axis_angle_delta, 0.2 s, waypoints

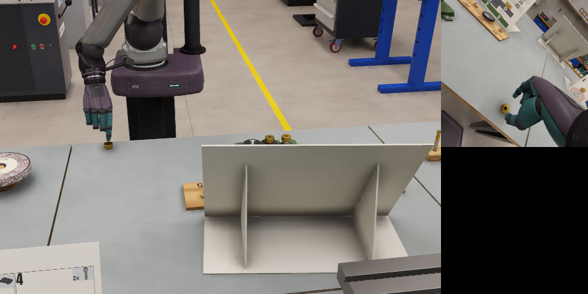R 317 -107 54, 0 0 -100, 98 20 0, 24, tips 15 20 124, 15 74 126, 7 44 74, -10 40 66, -22 39 60. Base. Camera 1657 86 699, -88 8 -47, 9 100 0

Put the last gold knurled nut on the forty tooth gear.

position: -0.3 -0.1 -2.4; gripper: 2.4; thumb: 0.0 0.0 0.0; index: 0.0 0.0 0.0; middle: 0.0 0.0 0.0; ring: 0.0 0.1 -0.1; little: 0.0 0.0 0.0
